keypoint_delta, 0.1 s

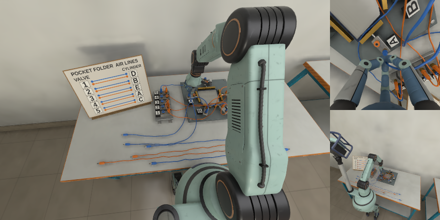R 165 649 518, -1 100 0, -87 -1 -50, 0, tips 0 -4 147, 5 4 148, -8 5 143. Base. Head -5 60. Camera 1551, 0 86 50, 100 0 0

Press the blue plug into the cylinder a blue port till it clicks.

R500513500529500517471500483t500528481i467480469m525485480 B500500500
